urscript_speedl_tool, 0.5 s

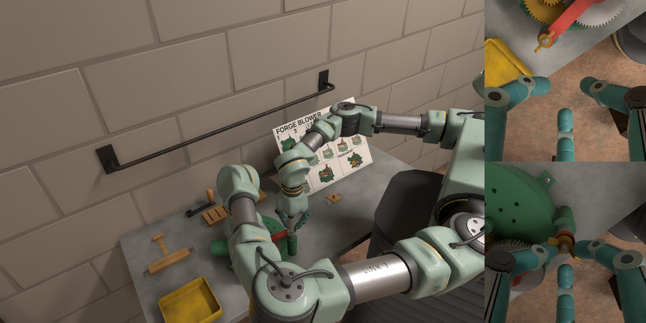R 81 739 651, 0 100 0, 74 0 -67, 20, tips 0 -18 146, 17 9 147, -14 8 146. L -53 676 522, 0 100 0, 91 0 42, 36, tips 0 26 146, 22 -13 147, -23 -13 147. Base. Camera 876, -6 59 81, 100 10 0

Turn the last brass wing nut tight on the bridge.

speedl(in_tool([-0.003, -0.013, 0.001, 0.00, 0.00, 1.29]), a=5) # right
rq_move(207) # right
set_thumb([0.000, -0.004, 0.001]) # right
set_index([-0.001, 0.002, 0.000]) # right
set_middle([0.000, 0.000, 0.000]) # right
speedl(in_tool([0.000, -0.001, 0.000, 0.00, 0.00, 0.00]), a=5) # left
rq_move(191) # left
set_thumb([0.000, 0.000, 0.000]) # left
set_index([0.000, 0.000, 0.000]) # left
set_middle([0.000, 0.000, 0.000]) # left
set_base([0.000, 0.000, 0.000])
